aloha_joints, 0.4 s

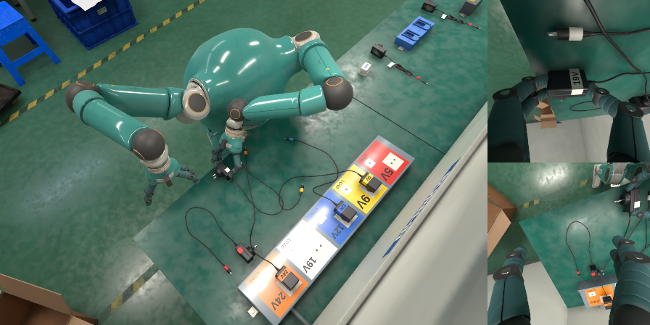R joints 84 133 -34 117 -52 98 113, 336 -419 1001, 0 0 -100, 0 100 0, 126, tips 0 -75 146, 12 74 147, -12 74 147. L joints 144 14 -86 118 -108 64 154, 271 -221 834, 24 -43 -87, 96 22 15, 54, tips 0 35 144, 12 -37 146, -12 -36 146. Torso joints 321. Base. Camera 801 -425 1841, -44 24 -86, 51 86 -3
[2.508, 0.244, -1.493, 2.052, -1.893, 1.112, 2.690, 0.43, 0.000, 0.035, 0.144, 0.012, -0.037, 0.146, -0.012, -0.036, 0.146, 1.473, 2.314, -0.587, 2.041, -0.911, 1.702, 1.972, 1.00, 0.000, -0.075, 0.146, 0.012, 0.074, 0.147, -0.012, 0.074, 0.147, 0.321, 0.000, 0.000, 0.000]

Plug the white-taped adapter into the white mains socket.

[2.564, 0.336, -1.397, 1.988, -1.652, 1.118, 2.400, 0.31, 0.000, -0.002, 0.131, 0.012, -0.003, 0.136, -0.012, -0.005, 0.137, 1.471, 2.311, -0.583, 2.040, -0.912, 1.704, 1.974, 1.00, 0.000, -0.075, 0.146, 0.012, 0.074, 0.147, -0.012, 0.074, 0.147, 0.321, 0.000, 0.000, 0.000]
